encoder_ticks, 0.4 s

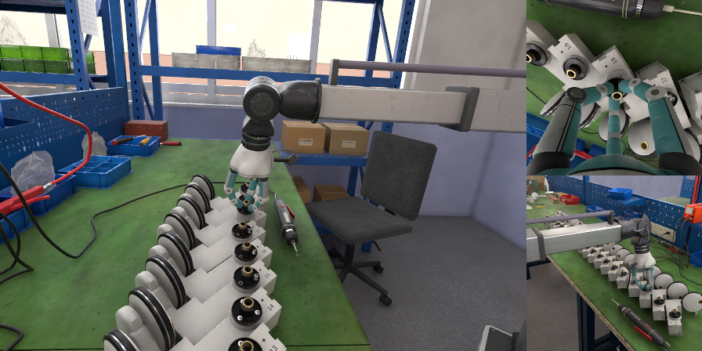R joints 48 248 248 -14 -85 -73, 652 -746 101, -12 -23 -97, 89 41 -21, 12, tips 0 -10 146, 14 8 146, -14 8 146. Torso joints 659. Camera 1126 -298 379, -72 -62 -31, -66 75 5
2589,248,248,1888,1082,1221,12,0,-10,146,14,8,146,-14,8,146,659

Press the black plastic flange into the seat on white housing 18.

2589,248,248,1887,1083,1221,1,0,2,139,-6,0,134,5,-2,135,650
